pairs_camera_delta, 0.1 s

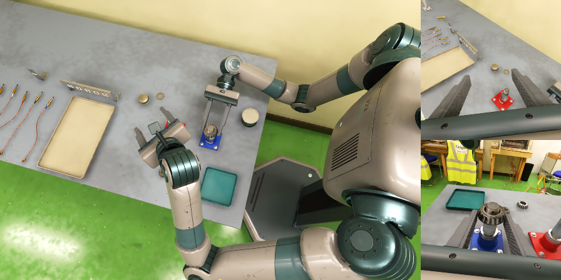R 3 -36 984, -29 96 3, -95 -30 13, 55. L -175 -54 760, -43 -45 78, 77 -64 5, 86. Camera 1000, 0 -34 -94

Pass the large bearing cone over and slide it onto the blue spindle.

R: position x=+0 y=+3 z=+7 grip=-10
